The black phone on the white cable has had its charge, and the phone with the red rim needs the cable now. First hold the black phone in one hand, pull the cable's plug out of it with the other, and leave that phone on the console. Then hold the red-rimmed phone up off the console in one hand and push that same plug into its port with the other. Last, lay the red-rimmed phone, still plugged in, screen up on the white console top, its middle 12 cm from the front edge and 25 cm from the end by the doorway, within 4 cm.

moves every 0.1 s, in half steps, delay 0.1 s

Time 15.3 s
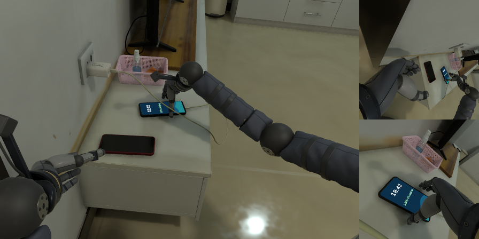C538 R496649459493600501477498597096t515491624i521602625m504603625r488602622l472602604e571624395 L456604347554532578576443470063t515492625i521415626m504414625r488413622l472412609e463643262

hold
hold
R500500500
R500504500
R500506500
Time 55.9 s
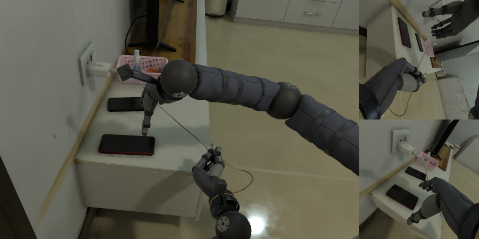C538 R479619395477597501490497599096t515491624i521602625m504603625r488603621l472602604e566595396 L530632383543489590583465456000t525457623i521444627m504454624r489458618l473451609e499673271

R473578497499502491500e474518480 L505502493e515510486
R479562500500502493500 Le508506490
R487538501500502496500 L501502497500502500500
R493516500
L502500499
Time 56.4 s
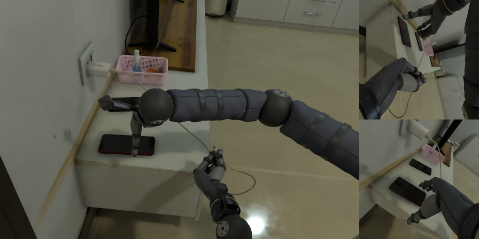C538 R475633394483599501492498600096t515491624i521602625m504603625r488603621l472602604e561599392 L531633382544489589583466455000t525457623i521444627m504454624r489458618l473451609e501674269

hold
hold
hold
hold
hold
R497508511501500497500
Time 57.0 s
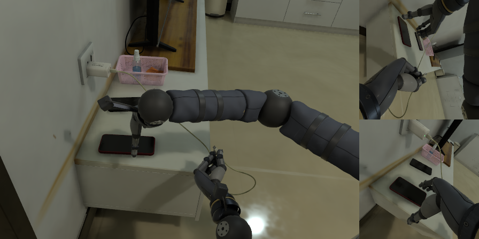C538 R475633394483598501492498600096t515491624i521602625m504603625r488603621l472602604e562599392 L531633382544489589583466455000t525457623i521444627m504454624r489458618l473451609e501674269

R495518524501502495500
R492528535501504490500
R489534544500506488500m500499500
R488538547500504488500e480504482
R490540546500504488500t500502500r500499500l500499501e480492482
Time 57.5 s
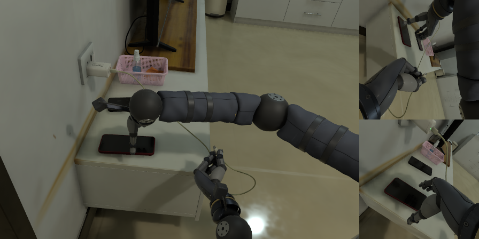C538 R472642405493600502495498600096t515491624i521602625m504602625r488603621l472602604e558600389 L531633382544489589583466455000t525457623i521444627m504454624r489458618l473451609e501674269

R493538532500504493500t500501500i500499500m500499500e484498484
R497536518502502496500r500499500e492514491
R498536508e495514496
R498532501e499514498 Le502504499
R500520500
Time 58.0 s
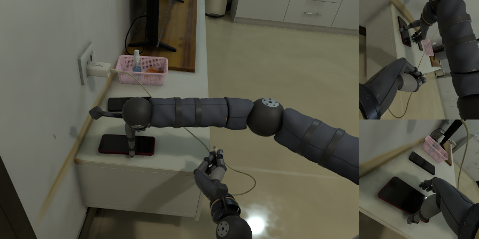C538 R471651409496600503497497600094t515492624i521601625m504602625r488602621l472601604e555602386 L531633382544489589583466455000t525457623i521444627m504454624r489458618l473451609e501675269

R502508499 L500498500
R500506500
hold
hold
Rt500506501i500495500m500495500r500495500l500499501
Rt500507500
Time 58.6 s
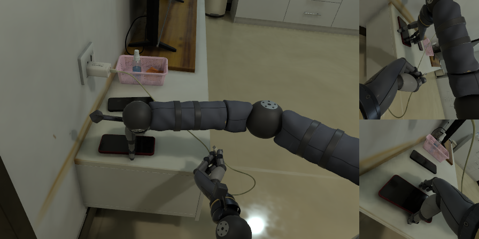C538 R471652409496600502497497600090t515493624i521598626m504599625r488599621l472600604e556603386 L531633382544489589583466455000t525457623i521444627m504454624r489458618l473451609e501675269

Ri500496500m500495500r500495500l500497501
Rt500506500i500496500m500495500r500495500l500496502
Rt500508501i500495500m500495500r500495500l500495502
Rt500508501m500495500r500495500l500495502
Ri500496500m500495500r500495500
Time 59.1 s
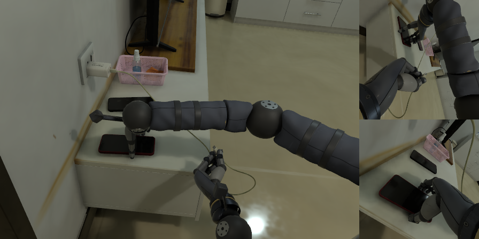C538 R471652409496600502497498600078t514499624i521592625m504592625r488592621l472593608e556603386 L531633382544489589583466455000t525457623i521444627m504454624r489458618l473451609e501675269

Ri500495500m500495500r500495500l500492501
Rt501511501m500498500r500495500l500497501
Rt502535498i500485500m500493500
Rt504556489i499474498m500487498r500494500
Rt505562484i499470497m500485498r500492500
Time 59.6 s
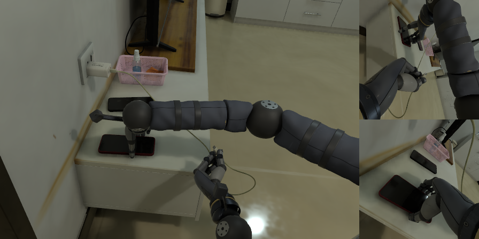C538 R471651409496600502497498600073t515502624i521589625m504589625r488589621l472589609e556603386 L531633382544489589583466455000t525457623i521444627m504454624r489458618l473451609e501675269

Rt505561483i499468496m500483498l500498500
Rm500482497
Ri500467495
Rm501482497
hold
hold
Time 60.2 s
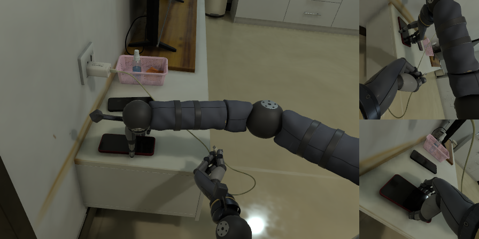C538 R471651409496600502497498600072t516503625i521590625m504590625r487589621l472586609e556603386 L531633382544489589583466455000t525457623i521444627m504454624r489458618l473451609e501675269

R504498500 L497500502
R507492500501502502500t503560482 L492498507501500502500
R512478500502506503500 L486496513500500504500
R517464497502508508500 L482496517500500504500
R518454492504510514500t502559482r501491500 L478494522500502504500e475486517
R517448490506512522500 L472492528500502507500e468480521
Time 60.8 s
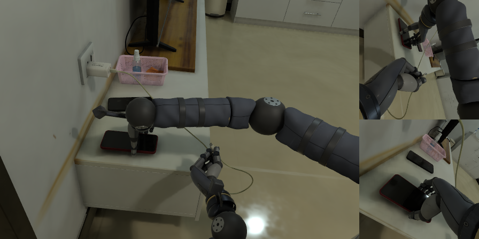C538 R474646408492600503501497600072t516503625i521590625m504590625r487589621l472587609e560601390 L528632385544489589583468455000t525457623i521444627m504454623r489458618l473451609e498673272

R516444488506514529500 L468492533500500507500e466478522
R517442490505516532500 L466492536498500508500
R522440499507516531500 L465490539498500508500
R530436508507518531500t501559483 L468488540499500510500
R537432520506518534500e543482530 L471488542499498510500
